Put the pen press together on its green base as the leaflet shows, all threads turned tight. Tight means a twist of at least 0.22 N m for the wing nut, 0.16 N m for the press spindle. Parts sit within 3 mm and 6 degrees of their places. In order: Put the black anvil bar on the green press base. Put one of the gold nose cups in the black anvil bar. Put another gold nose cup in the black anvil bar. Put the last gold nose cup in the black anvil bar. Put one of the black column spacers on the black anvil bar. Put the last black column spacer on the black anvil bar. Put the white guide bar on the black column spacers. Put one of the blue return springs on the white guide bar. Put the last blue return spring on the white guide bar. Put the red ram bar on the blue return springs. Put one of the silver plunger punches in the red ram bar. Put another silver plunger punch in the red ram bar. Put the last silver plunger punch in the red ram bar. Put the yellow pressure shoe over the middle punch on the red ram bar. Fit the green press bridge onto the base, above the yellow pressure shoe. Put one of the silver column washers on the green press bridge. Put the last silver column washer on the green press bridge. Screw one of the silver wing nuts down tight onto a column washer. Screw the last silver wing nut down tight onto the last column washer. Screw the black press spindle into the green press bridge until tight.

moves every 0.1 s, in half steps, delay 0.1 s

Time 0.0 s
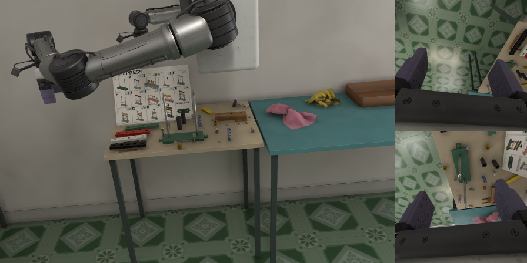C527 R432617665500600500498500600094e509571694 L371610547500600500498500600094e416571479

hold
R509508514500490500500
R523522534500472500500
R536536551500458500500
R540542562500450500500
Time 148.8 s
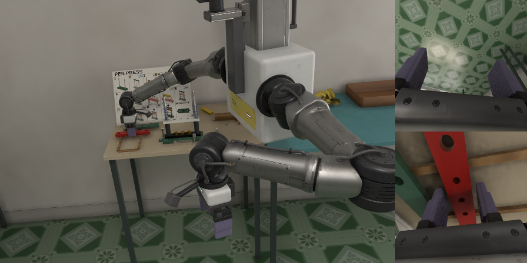C527 R401716680500600500504500400045e476637675 L498649420500600500471500596094e576607394

R500506500
hold
R500500500499500502460
R500500500499500502460
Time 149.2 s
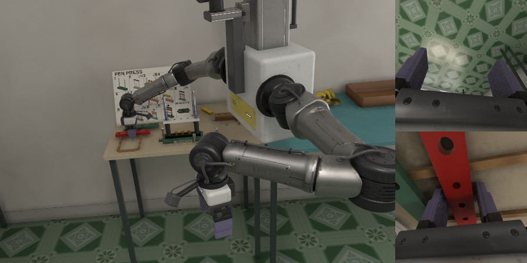C527 R401717680500600500504500400045e476638674 L498649420500600500471500596094e576607394

R500500500500500500460
R500500500500500500460
R500500500500500500467
hold
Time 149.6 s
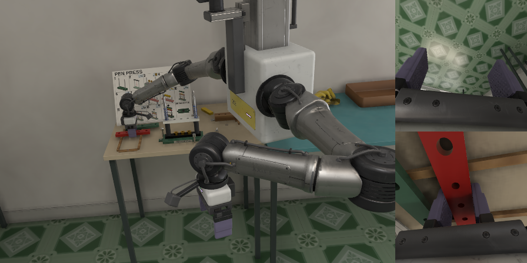C527 R401717680500600500504500400032e476638675 L498649420500600500471500596094e576607394

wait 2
R505466498
R513430498
R534410500
R558410497
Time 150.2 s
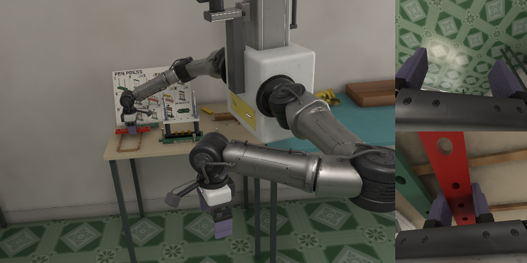C527 R403708679499600500504500400032e481628680 L498648420500600500471500596094e576607394

R574410494
R577412491499502497500
R574412492
R573410491
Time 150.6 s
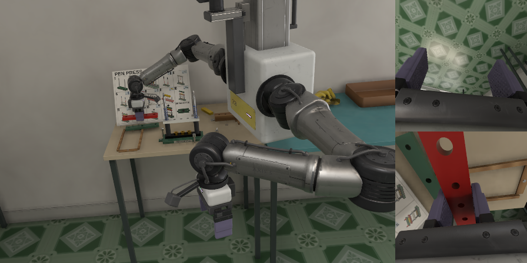C527 R418689677500600501504501400032e492602687 L498649420500600500471500596094e576607394

R574410494
R574412492
R574412492498502499500
R574412492e573406482
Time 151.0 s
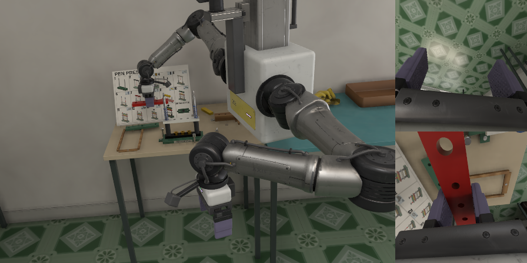C527 R434671676500600501504501400032e503577685 L498649420500600500471500596094e576607394

R574410492
R575412490
R578426480
R584446465
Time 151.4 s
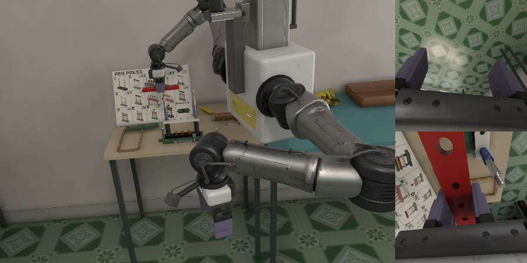C527 R449653674500600500503500400032e519560680 L498649420500600500471500596094e576607394

R580478447500502500500
R571506438
R547526454
R520530479498500499500
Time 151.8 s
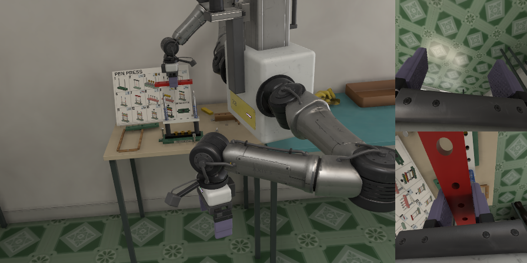C527 R465650663500600501502501400032e527553675 L498649420500600500471500596094e576607394

R506520494
R501506498
hold
hold
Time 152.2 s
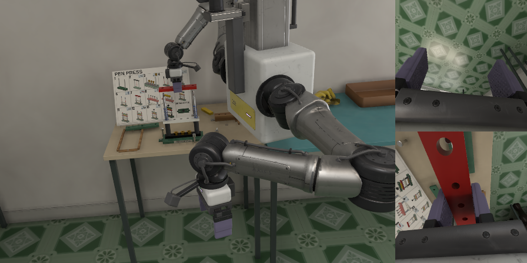C527 R466654661500600500502500400032e526554675 L498649420500600500471500596094e576607394

R499506502
R501514503
R502526501
R500536500
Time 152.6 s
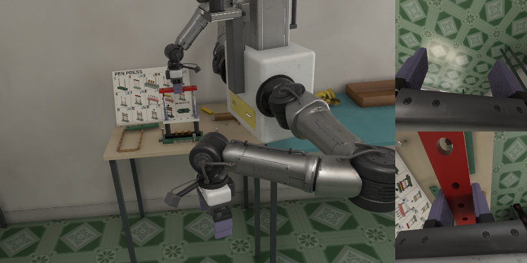C527 R467657661500600500502500400032e524555676 L498649420500600500471500596094e576607394

R500542500
R500540500
R500524500
hold
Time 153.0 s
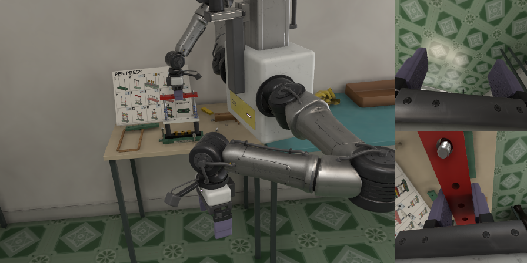C527 R466665661500600500502500400032e519559679 L498649420500600500471500596094e576608394

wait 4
R501498503
hold
hold
R500508504
R501520503
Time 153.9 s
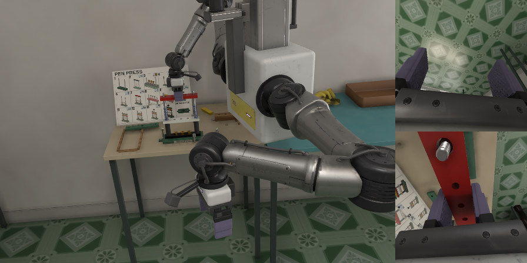C527 R466666661500600500502500400032e519559679 L498648420500600500471500596094e576607394

R500526504
R500524504
R500524504
R500524504
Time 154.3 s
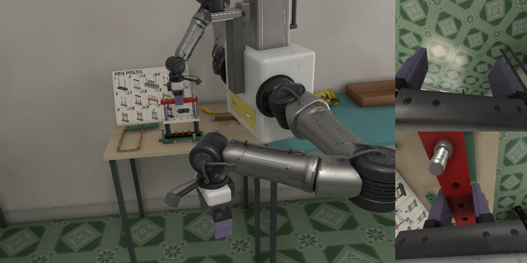C527 R466671661500600500502500400032e516562680 L498648420500600500471500596094e576607394

R500524504
R500520504
R500512504
R500504504
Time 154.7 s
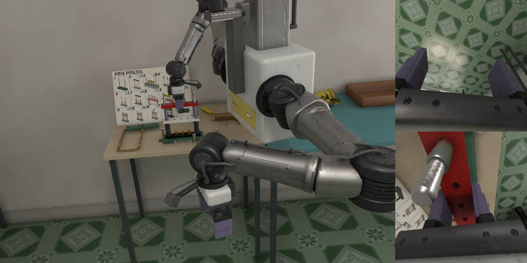C527 R466676661500600500502500400032e513565682 L498648420500600500471500596094e576607394

hold
hold
R499498502
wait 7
R499500502500500500510
R499500502500500500509
hold
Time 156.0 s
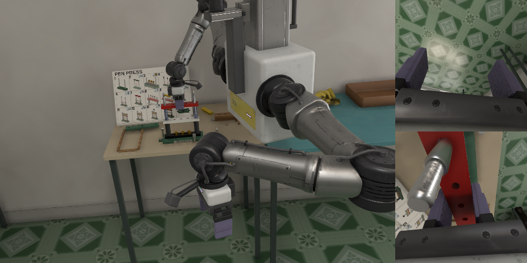C527 R466676661500600500502500400033e513565682 L498649420500600500471500596094e576607394

hold
R501492498
R500466500
R501434503502498501500
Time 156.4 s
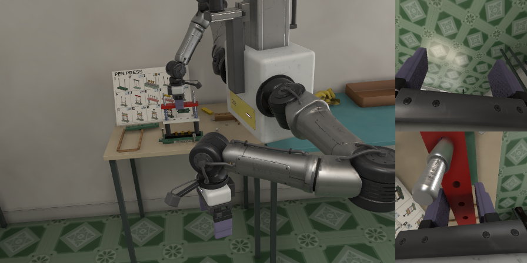C527 R466673661500600500502500400041e515563681 L498649420500600500471500596094e576607394

R503412508501494503500
R505414516499490506491
R512464542497488505500
R519518567497486505500
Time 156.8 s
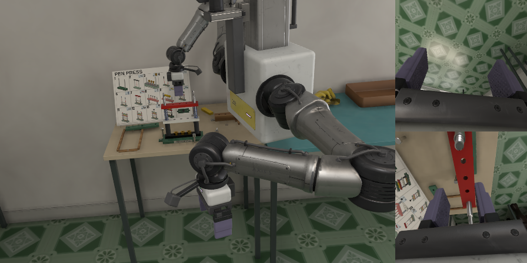C527 R467657664497600500507500400041e524555676 L498649420500600500471500596094e576607394

R522554577499488506500
R522568577501490507500
R522572575500490504500
R522572575500490504500
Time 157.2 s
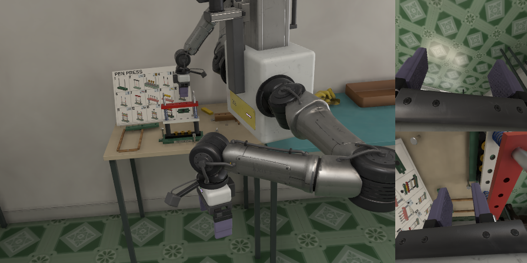C527 R472671682492600498517499401032e529563681 L498649420500600500471500596094e576607394

R523572576502490505500
R522572575502490505500
R521570572500490504500e511564526
R519564567500490504500
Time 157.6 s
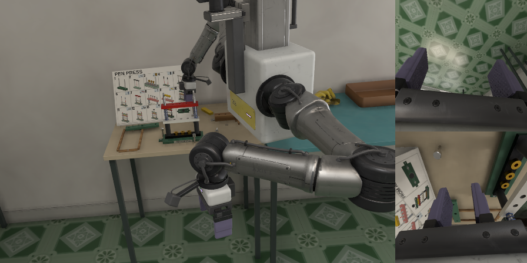C527 R476684696489599497523500403032e529571685 L498649420500600500471500596094e576607394

R517552554500492504500
R512536538
R504518518
hold
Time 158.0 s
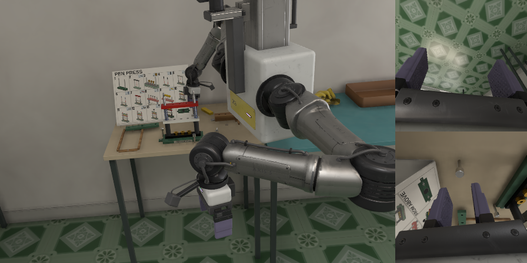C527 R479694706487599496528500404032e531583689 L498649420500600500471500596094e576607394

hold
R500502500
R496524498
R493546496
R491552495499498502500
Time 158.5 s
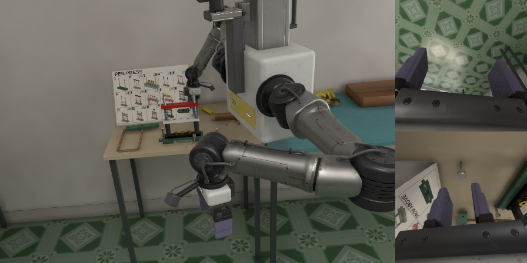C527 R479698706487599496528500404032e527586690 L498649420500600500471500596094e576607394

R493544496
R496536500
R497528501
R498516499
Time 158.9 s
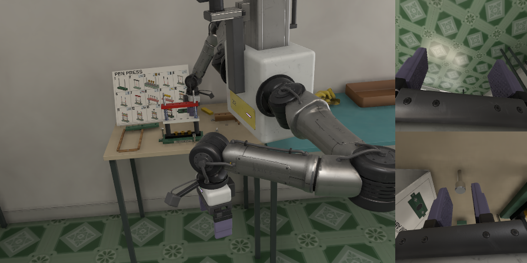C527 R477707706486599496528500404032e523592691 L498649420500600500471500596094e576607394

hold
hold
R500500500501500498468
hold
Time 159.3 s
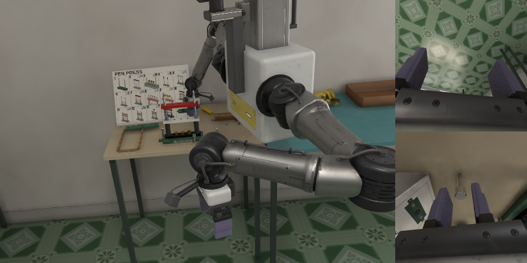C527 R477708705486599496528500404032e522592691 L498649420500600500471500596094e576607394

R498500499500500500500
hold
hold
hold
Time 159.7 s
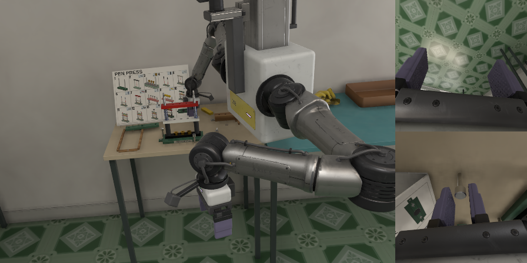C527 R477708705487599496528500404020e522592691 L498649420500600500471500596094e576607394

hold
hold
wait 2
R499470497500498500500
R497438492500492500500e536462492
